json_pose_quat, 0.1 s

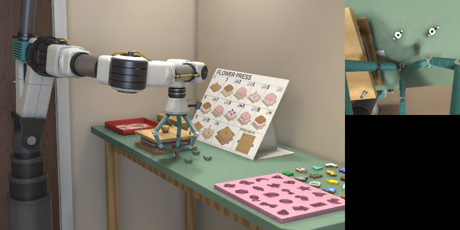R 423 -361 10, 0 0 -100, -59 -81 0, 34, tips 0 -22 168, 21 12 168, -20 12 168. Base. Camera -489 -1997 518, 47 86 -19, 88 -48 0
{"arm": {"position": [0.423, -0.361, 0.010], "rotation": [0.002, 0.951, -0.309, -0.001], "gripper": 0.034, "thumb": [0.000, -0.022, 0.168], "index": [0.021, 0.012, 0.168], "middle": [-0.020, 0.012, 0.168]}, "base": [0.000, 0.000, 0.000]}

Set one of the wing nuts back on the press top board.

{"arm": {"position": [0.424, -0.360, 0.005], "rotation": [0.001, 0.951, -0.309, 0.000], "gripper": 0.028, "thumb": [0.000, -0.019, 0.166], "index": [0.018, 0.010, 0.166], "middle": [-0.017, 0.010, 0.166]}}
